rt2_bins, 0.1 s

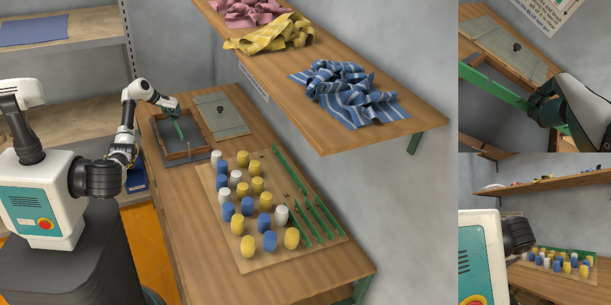R 652 -236 131, 3 -9 -99, 42 -90 10, 0, tips 14 40 124, 24 52 126, 5 53 124, -9 41 57, -20 38 54. Base. Camera -713 -612 1116, 76 6 -65, 9 -100 0

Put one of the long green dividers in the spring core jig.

0 128 128 120 128 128 128 254 128 128 128 128 128 128 128 128 128 128 128 128 128 128 128 128 128 128
